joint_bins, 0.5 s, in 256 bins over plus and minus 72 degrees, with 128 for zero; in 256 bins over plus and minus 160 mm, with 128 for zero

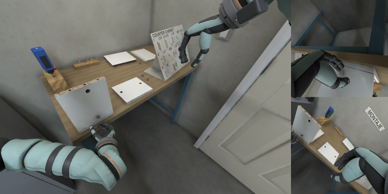R joints 94 84 -33 117 136 -111 72, 437 -217 305, 0 0 -100, 91 42 0, 18, tips 12 24 105, 18 55 105, 4 55 106. L joints 76 33 -84 129 70 -160 54, 463 89 41, 77 63 -1, -51 63 59, 26, tips 13 -20 104, 20 -58 105, 5 -59 106. Torso joints 195. Base. Head -14 32. Camera 177 -22 440, 71 -20 -68, -24 -97 5

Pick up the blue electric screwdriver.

128 128 128 128 128 128 128 56 128 128 128 128 128 128 128 128 128 128 128 128 128 128 128 128 83 128 128 128 128 128 128 128 128 128 128 142 62 153 128 128
